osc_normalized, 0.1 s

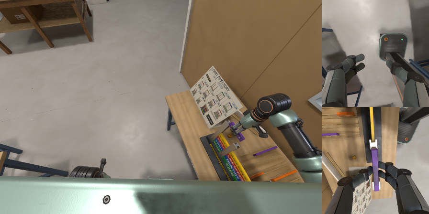R 385 -384 337, -1 4 -100, -31 95 5, 6, tips 0 -12 145, 12 11 146, -12 11 147. L 152 252 241, 0 3 -100, -4 -100 -3, 49, tips 0 34 146, 12 -32 146, -12 -32 146. Base. Camera 122 0 942, 55 1 -83, 2 -100 0

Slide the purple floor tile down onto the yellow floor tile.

[0.004, -0.001, -0.063, 0.000, 0.000, 0.000, 1.00, 0.000, 0.000, 0.000, 0.000, 0.000, 0.000, 0.000, 0.000, 0.000, 0.000, 0.000, 0.000, 0.000, 0.000, 0.000, 0.21, 0.000, 0.000, 0.000, 0.000, 0.000, 0.000, 0.000, 0.000, 0.000, 0.000, 0.000, 0.000]
